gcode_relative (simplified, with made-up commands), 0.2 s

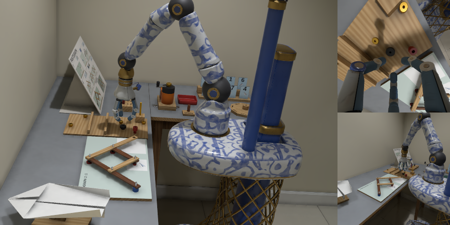R 412 -161 77, 0 0 -100, -34 94 0, 40, tips 0 -28 147, 24 14 147, -24 14 146. Base. Camera 420 1538 862, -11 -91 -40, -99 7 10

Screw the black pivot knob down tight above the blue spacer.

G91 G1 X-2.0 Y-13.2 Z-5.6 A-0.4 B0.1 C9.7 S39.4
